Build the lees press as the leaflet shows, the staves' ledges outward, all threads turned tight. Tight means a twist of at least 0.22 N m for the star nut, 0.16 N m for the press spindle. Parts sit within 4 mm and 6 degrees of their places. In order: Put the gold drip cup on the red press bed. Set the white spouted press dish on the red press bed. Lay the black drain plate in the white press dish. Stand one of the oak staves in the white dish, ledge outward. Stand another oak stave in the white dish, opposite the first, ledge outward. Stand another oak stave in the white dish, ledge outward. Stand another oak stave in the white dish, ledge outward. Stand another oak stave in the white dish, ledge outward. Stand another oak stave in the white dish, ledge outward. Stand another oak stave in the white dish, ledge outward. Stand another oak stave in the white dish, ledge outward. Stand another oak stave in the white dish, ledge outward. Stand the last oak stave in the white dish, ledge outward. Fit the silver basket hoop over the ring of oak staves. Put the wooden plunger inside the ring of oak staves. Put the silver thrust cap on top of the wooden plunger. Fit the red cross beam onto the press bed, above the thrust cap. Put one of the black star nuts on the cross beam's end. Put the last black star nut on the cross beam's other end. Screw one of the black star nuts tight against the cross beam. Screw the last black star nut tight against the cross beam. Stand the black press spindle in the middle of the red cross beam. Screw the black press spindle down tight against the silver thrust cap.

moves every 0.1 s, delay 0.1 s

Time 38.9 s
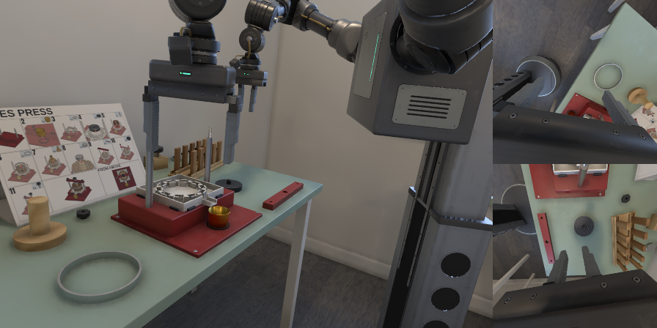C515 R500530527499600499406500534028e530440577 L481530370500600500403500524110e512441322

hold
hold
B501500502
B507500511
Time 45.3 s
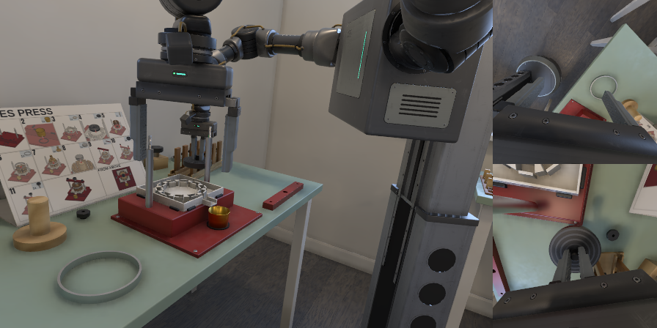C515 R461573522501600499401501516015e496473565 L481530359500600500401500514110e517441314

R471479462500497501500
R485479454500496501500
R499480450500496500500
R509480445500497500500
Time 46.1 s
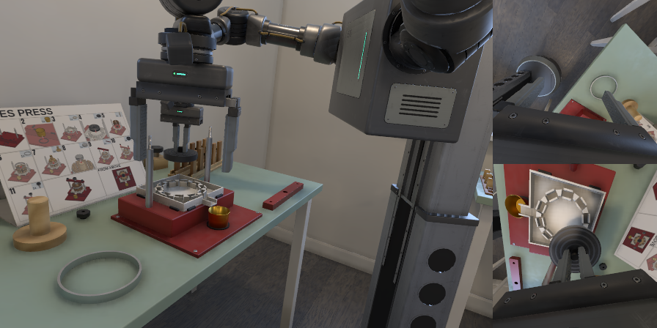C515 R457558483500600500400500507015e484465534 L481530359500600500401500514110e517441314

R508521469499496500500
R505532481499497500500
R502533492500498500500
R501525498
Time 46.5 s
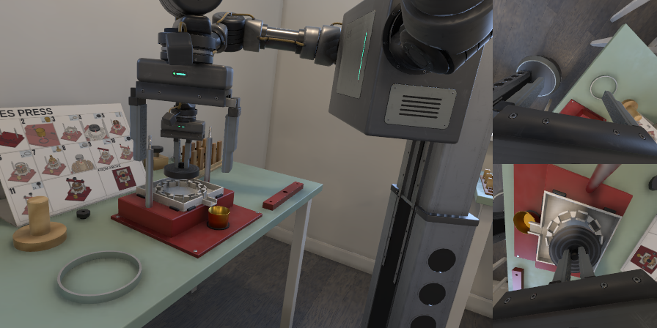C515 R460568472500600500400500502015e481471523 L481530359500600500401500514110e517441314

R501514500
R501505500
hold
hold
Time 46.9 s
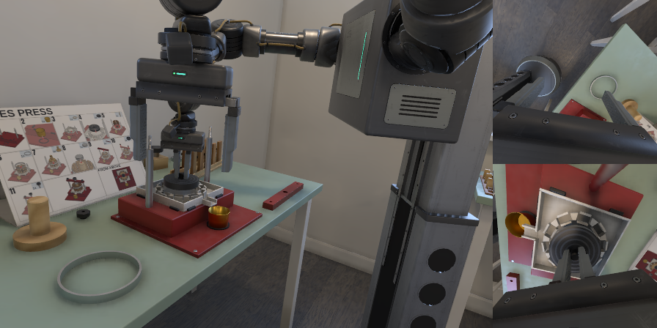C515 R460574472500600500400500502015e481476521 L481530359500600500401500514110e517441314

hold
hold
R500501500499499500500
R500503500
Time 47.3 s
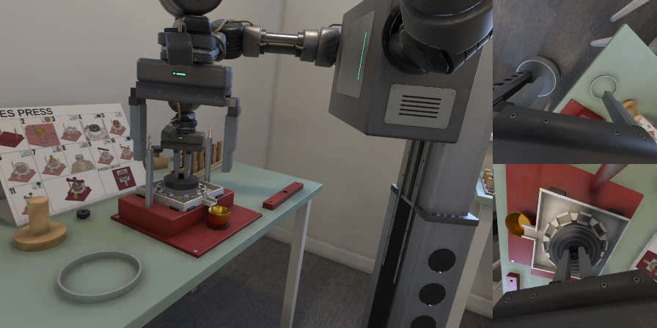C515 R460574472500600500400500501015e481476521 L481530359500600500401500514110e517441314

R501505500
R500505500
R500506500
R500508500
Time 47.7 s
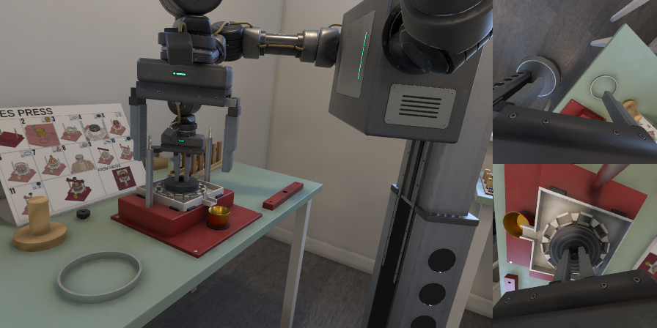C515 R460576472500600499400500501015e481477522 L481530359500600500401500514110e517441314

R500510500
R500510500
R501506500
hold
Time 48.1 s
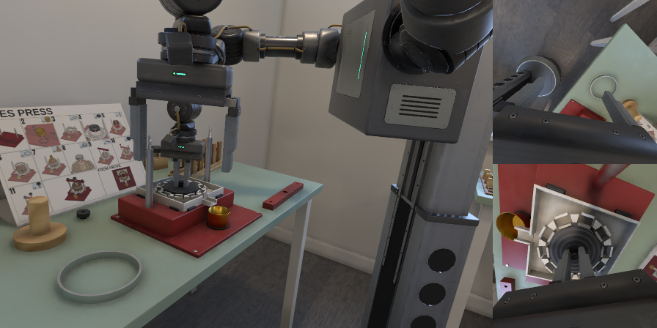C515 R460580472500600499400500501015e481480521 L481530359500600500401500514110e517441314

hold
R500501501500500500522
hold
hold
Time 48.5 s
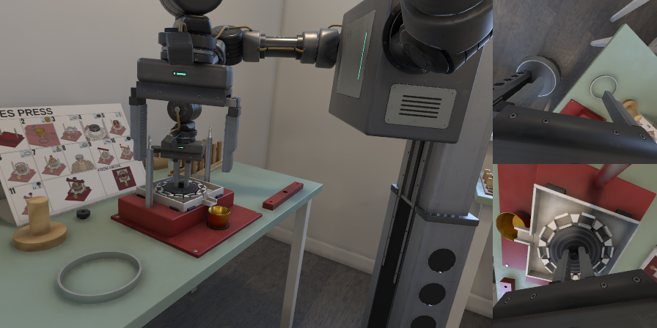C515 R460580472500600499400500501023e481481521 L481530359500600500401500514110e517441314

hold
hold
hold
R500496500
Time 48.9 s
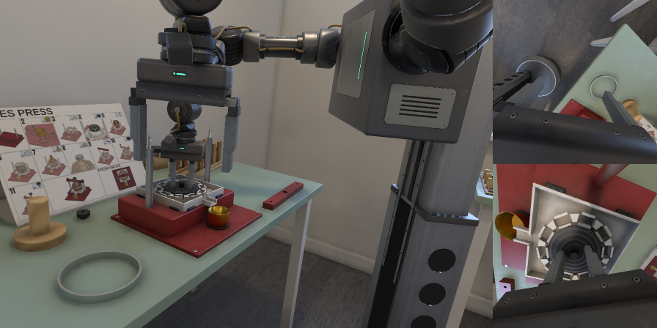C515 R460580472500600499400500501037e481481521 L481530359500600500401500514110e517441314

R500490500
R500485500500502500500
R500483501500504500500
R497481508500508500500
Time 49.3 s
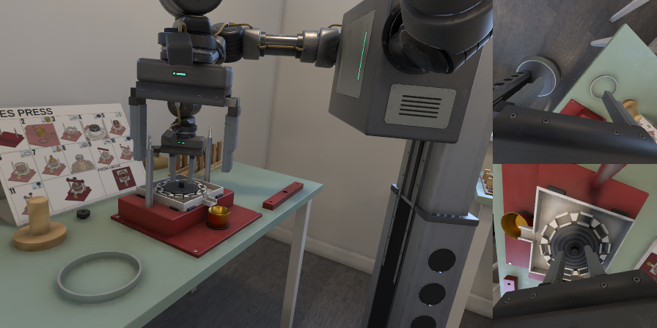C515 R460576472500600499400500503037e481478522 L481530359500600500401500514110e517441314

R493480518500515500500
R489481528500520499500
R487483533500522499500
R485482538500524500500
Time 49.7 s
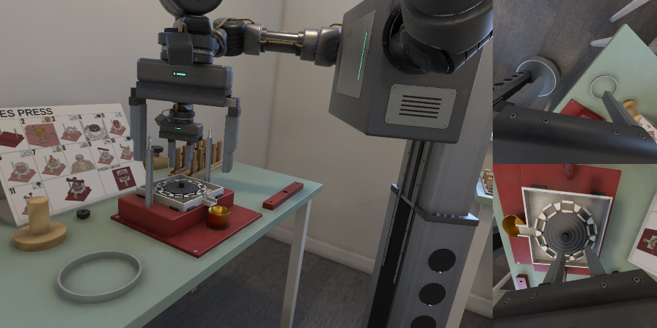C515 R456568480500600499403500525037e482474528 L481530359500600500401500514110e517441314

R483482544500527500500
R482480550500531500500e510481529
R482480555500533500500e512479530
R488482557500534500500
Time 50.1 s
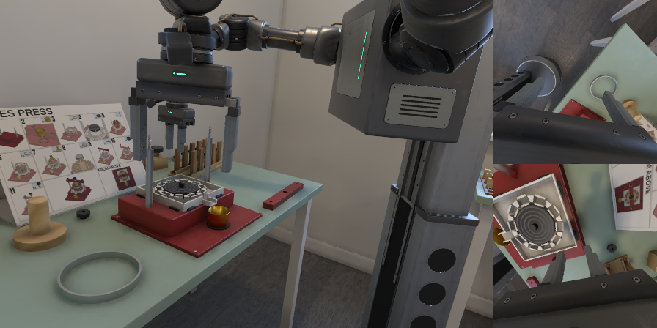C515 R448560500500600499422500563037e485468541 L481530359500600500401500514110e517441314

R498488559501535500500
R507492560501535500500e522490541
R516497560500533500500e526491543
R520500558500533500500
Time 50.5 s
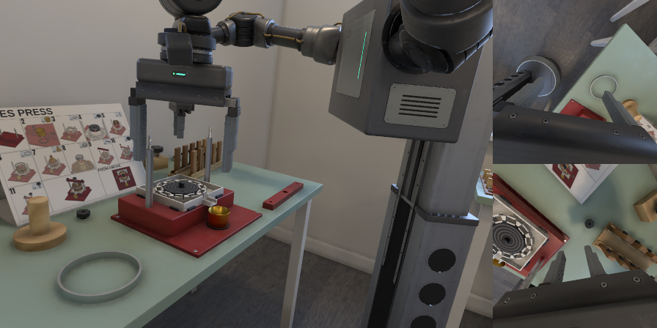C515 R448555525500600500463500593037e492464557 L481530359500600500401500514110e517441314

R521503555500533500500
R517511548500533500500
R513522537500532500500
R508526522501526500500
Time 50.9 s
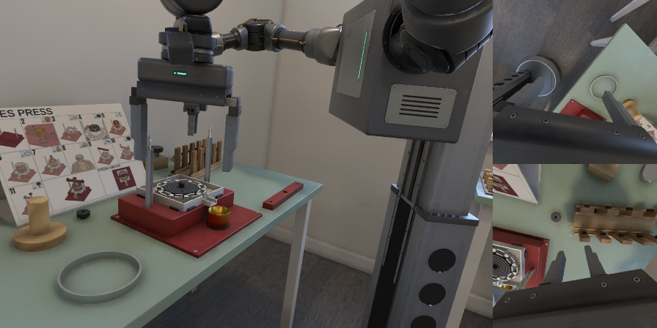C515 R455558547499600499512501599037e504466574 L481530359500600500401500514110e517441314

R504521510501517499500
R501513503500509500500
hold
hold
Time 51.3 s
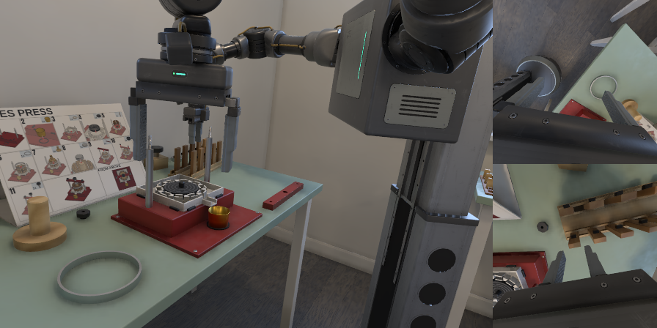C515 R456566551499600500534500594037e506472578 L481530359500600500401500514110e517441314

hold
hold
hold
hold
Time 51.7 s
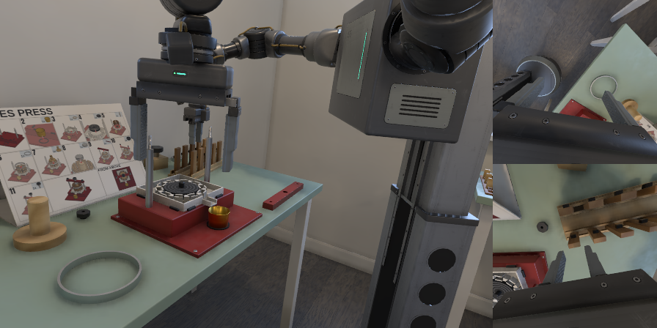C515 R457566551499600500534500594037e506472578 L481530359500600500401500514110e517441314

hold
R499507500500501500500
R499514500
R499522500500501499500
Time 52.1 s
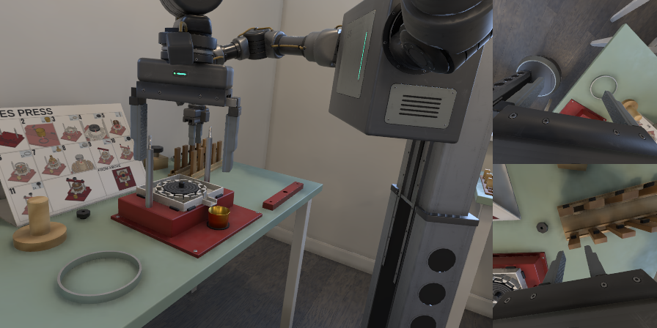C515 R456568551499600500535500594037e506473577 L481530359500600500401500514110e517441314

R498526500
R499524500
R500517500
R501508500
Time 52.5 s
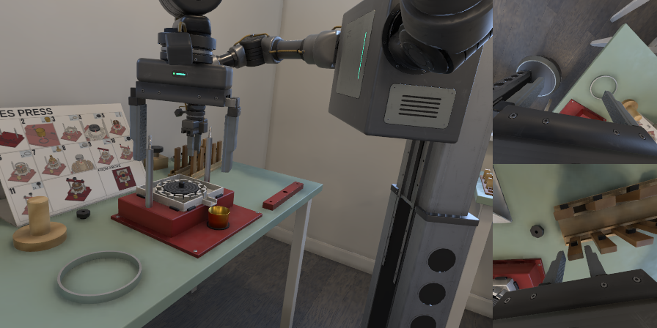C515 R456578551500600500535500594037e504479575 L481530359500600500401500514110e517441314

R501502500
R500500500
hold
hold
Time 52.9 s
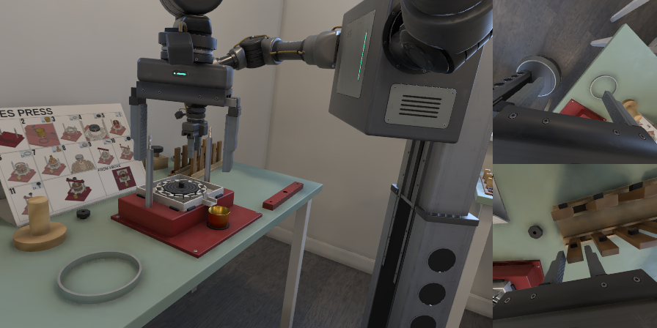C515 R456579551500600500535500594037e504480575 L481530359500600500401500514110e517441314

R500500500500500500463
hold
hold
hold
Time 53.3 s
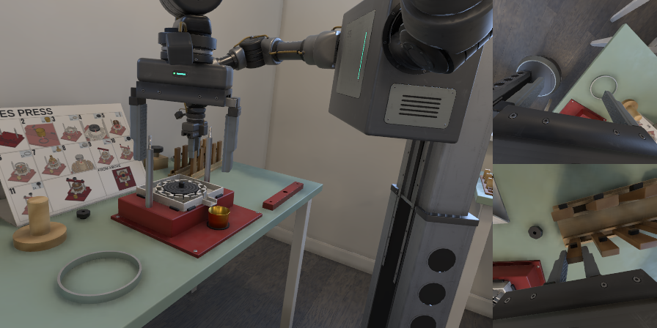C515 R456579551500600500535500594026e504480575 L481530359500600500401500514110e517441314

hold
hold
R500496500
R500489500
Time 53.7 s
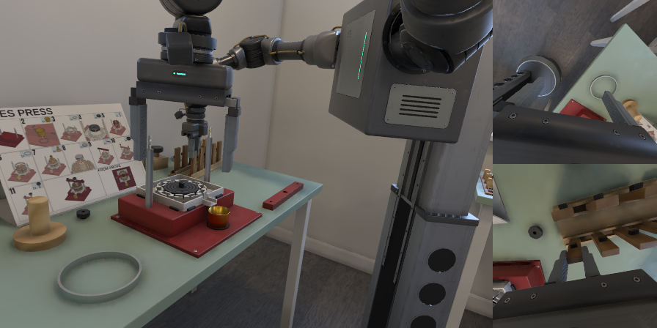C515 R456579551500600500535500594026e504480575 L481530359500600500401500514110e517441314

R500481499500503500500
R500474498500509500500e502482502
R497469490500518500500e498481498
R493467476501529500500e491483489
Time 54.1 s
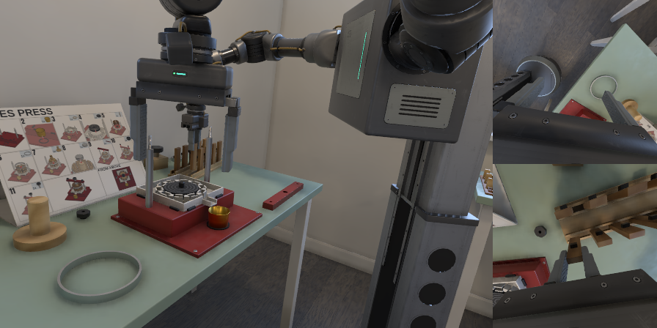C515 R456570551500600500544500590026e504476576 L481530359500600500401500514110e517441314

R489472460501536499500e482482478
R486482448500537499500e474484465
R486488441500537500500e473488461
R491493439500537500500e475493460
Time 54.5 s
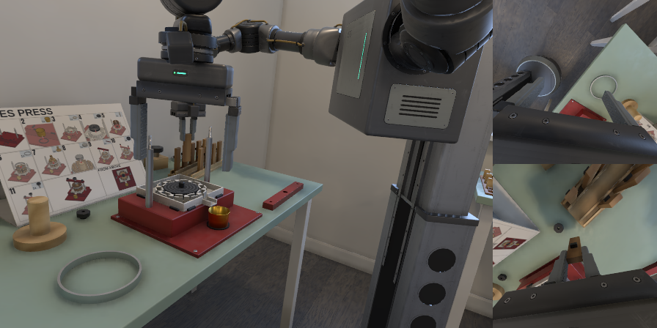C515 R452561536500600500578500562026e498468567 L481530359500600500401500514110e517441314

R500493439500537500500e480493464
R512492440499538500500e485491469
R521492446499536500500e489492474
R525493453500532500500e492488478
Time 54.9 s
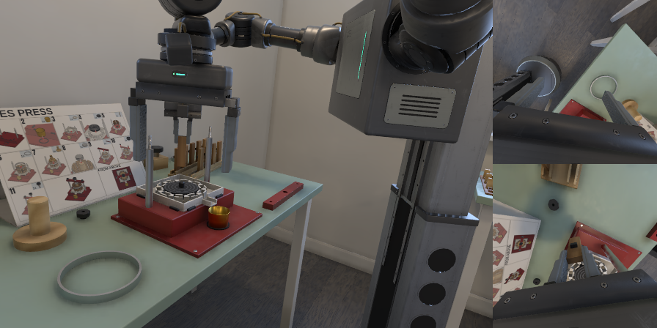C515 R454557507500600500600500505026e489465551 L481530359500600500401500514110e517441314

R524495462500526500500e493493480
R521497469499522500500e495498486
R518501474499521499500e495502487
R515504477500521499500e495499485
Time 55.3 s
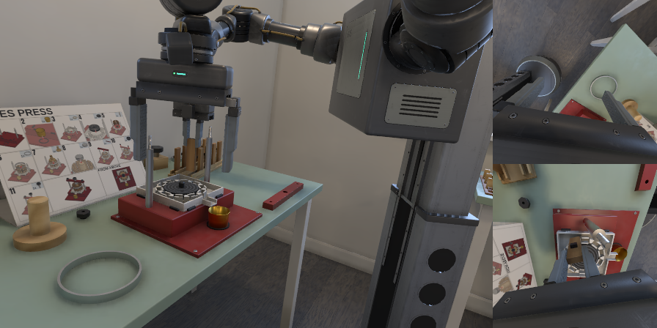C515 R464555491500600500595500468026e487462543 L481530359500600500401500514110e517441314

R511507482500517500500e495499484
R506510491500510500500e497503492
R502509497499505500500
hold
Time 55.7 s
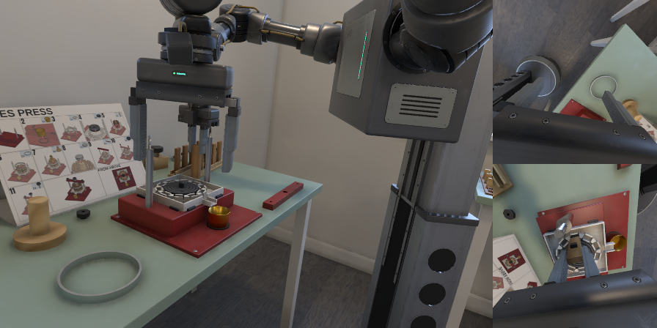C515 R468559485501600500586499449026e485462537 L481530358500600500401500514110e517441314

R500501501500500500500
hold
hold
hold
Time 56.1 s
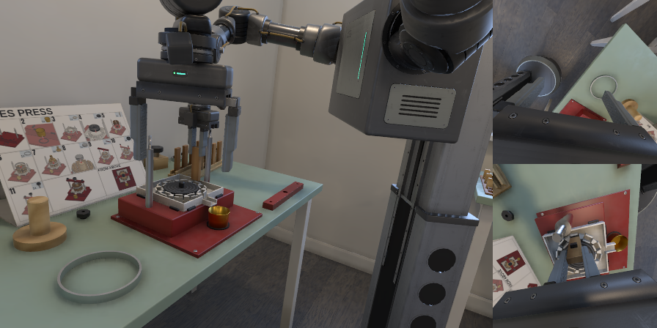C515 R468559485501600500586499449026e485463537 L481530359500600500401500514110e517441314

hold
hold
hold
R500501501
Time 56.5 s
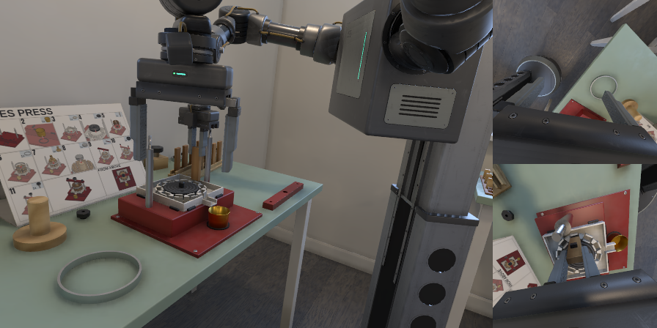C515 R468560485501600500586499449026e485463537 L481530359500600500401500514110e517441314

R500503502500500501500
R500504502
R500505501
R500507500
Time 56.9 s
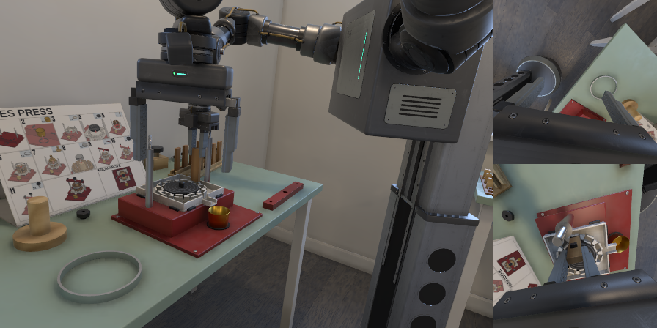C515 R468561486500600500586500449026e485464538 L481530359500600500401500514110e517441314

R501509500
R501510500
R500510500
R500506500501500500500
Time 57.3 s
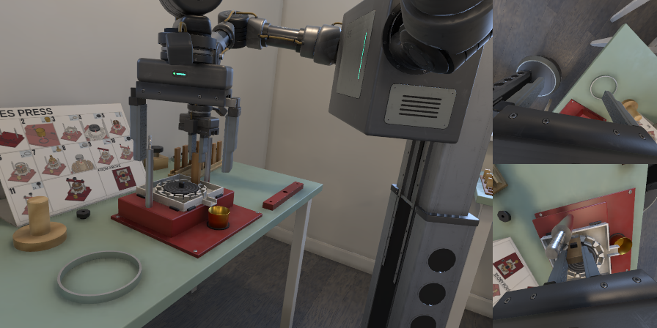C515 R468565486500600500586500449026e484467538 L481530359500600500401500514110e517441314

hold
hold
R500500500500500500511
hold
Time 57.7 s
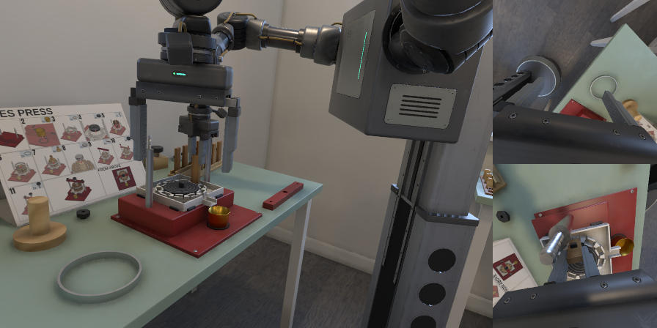C515 R468566486500600500586500449026e484468537 L481530359500600500401500514110e517441314

hold
hold
R500498500
R500493500
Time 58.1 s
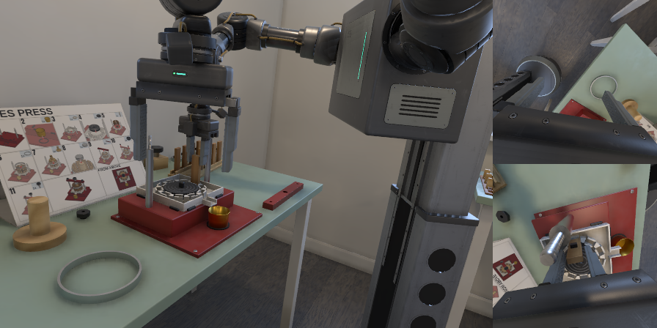C515 R468566486500600500586500449037e484468537 L481530359500600500401500514110e517441314

R501487500
R501483500
R499481501500498500500
R495483506500492500500
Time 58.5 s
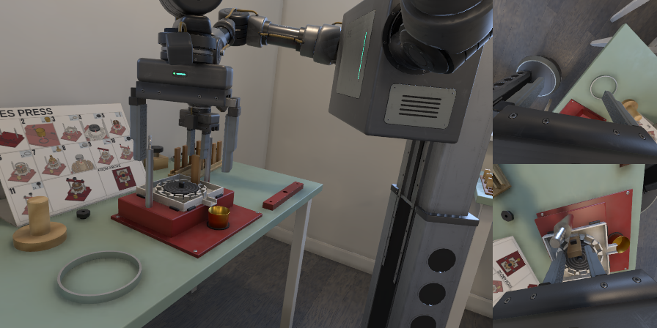C515 R468561485500600500586500449037e485465537 L481530359500600500401500514110e517441314

R491488511500486500500
R485494518500482500500e504490507
R482499522500481500500
R479502525500480500500
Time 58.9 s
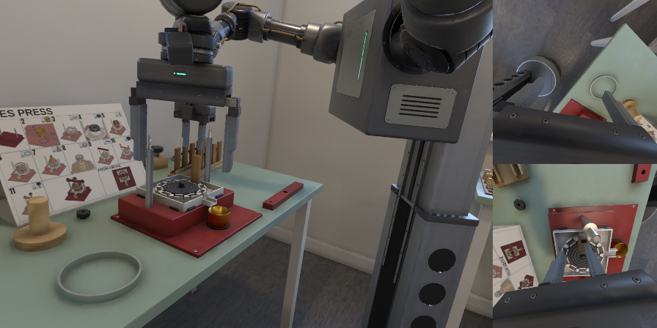C515 R463556491500600500595500468037e486460540 L481530359500600500401500514110e517441314

R477505527500479500500
R471506533500474500500
R466507541500469500500
R468508547500466500500
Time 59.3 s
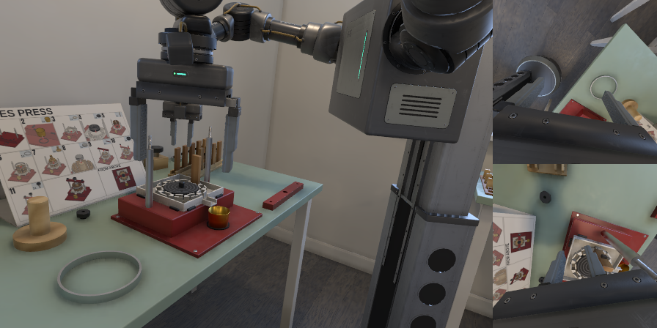C515 R451558504500600500600500503037e487460544 L481530359500600500401500514110e517441314

R473509552500463500500e504508513
R482509556500463501500e507513521
R491509559500463501500e511514528
R498508559500464501500e513513529
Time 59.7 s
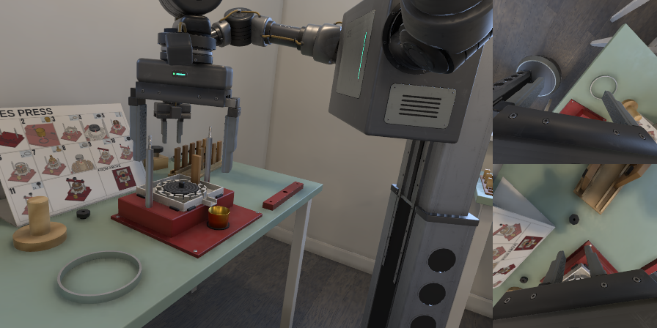C515 R441562526500600499585500553037e489463550 L481530359500600500401500514110e517441314

R501508560501465500500e514512528
R502507554501468500500e512510522
R502506545500472500500e510509518
R501504532500480501500e508508513
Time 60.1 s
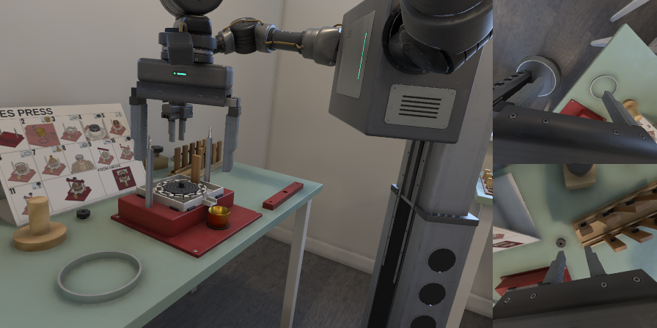C515 R440565550500600500549500587037e494468561 L481530359500600500401500514110e517441314

R500503520500488501500e504505505
R500501509e502502503
R500499502501498500500
hold
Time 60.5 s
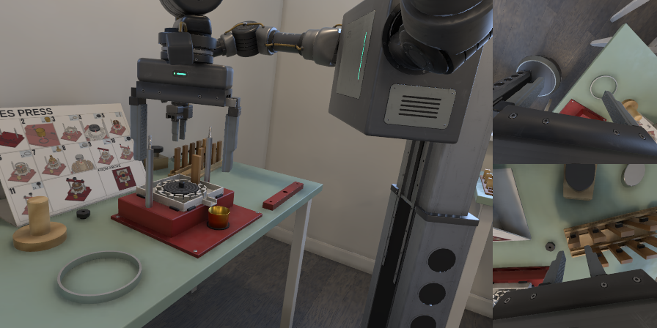C515 R440566558500600499535501594037e496471565 L481530359500600500401500514110e517441314

hold
hold
R499507501500501500500
R499514501
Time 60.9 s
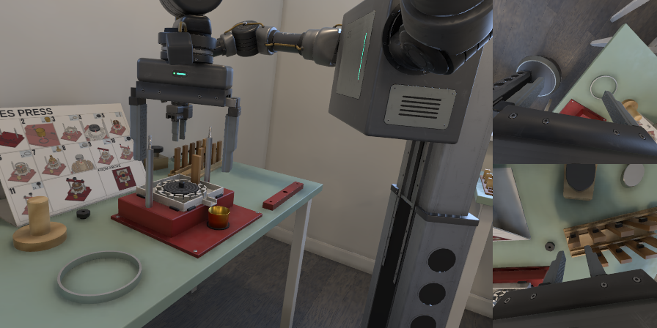C515 R440566557500600500535500594037e496470565 L481530359500600500401500514110e517441314

R499522500
R499526499
R499523500
R500518500
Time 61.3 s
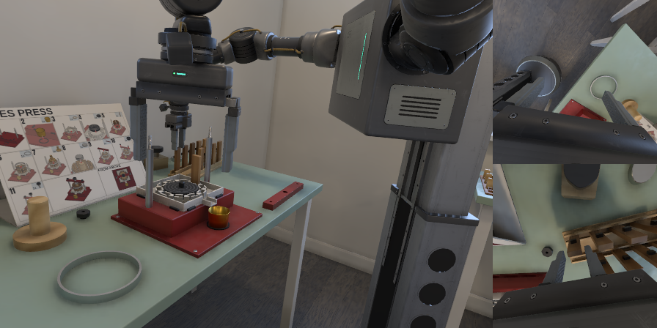C515 R440576557500600500535500594037e495476563 L481530359500600500401500514110e517441314

R501509500
R500502500
hold
R500500500
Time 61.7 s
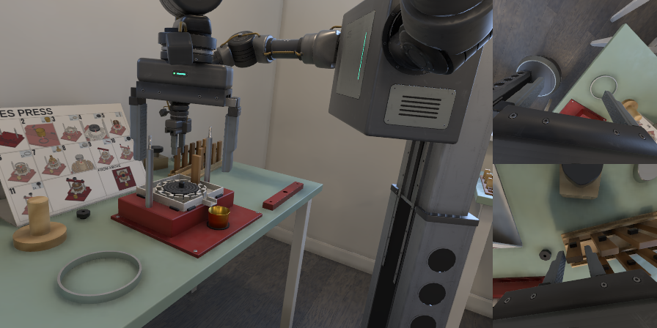C515 R440579558500600500535500594037e494480562 L481530359500600500401500514110e517441314

hold
hold
R500500500500500500463
hold
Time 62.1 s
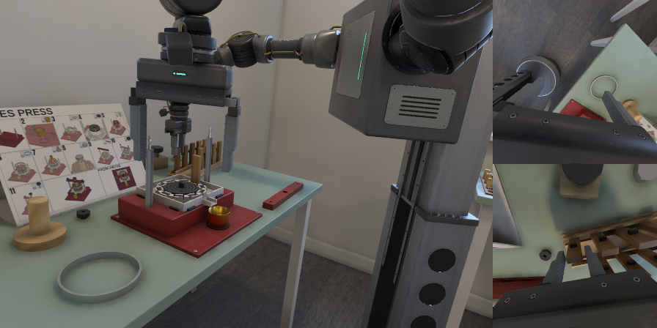C515 R440579558500600500535500594037e494480562 L481530359500600500401500514110e517441314

hold
hold
hold
hold
